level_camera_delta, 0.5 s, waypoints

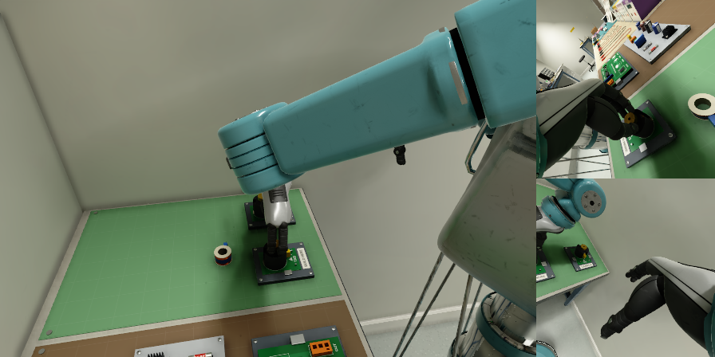R 227 353 630, 0 100 0, -56 0 83, 96, tips 15 -12 123, 21 106 124, 4 106 125. L 8 513 513, 0 100 -1, -19 1 98, 19, tips 14 -27 125, 24 -60 126, 6 -62 125. Base. Camera 1434, -1 56 83, 100 1 0

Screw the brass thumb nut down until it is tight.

R500500500 L501500501501399500511t501503500i500493500m500493500 B500500500
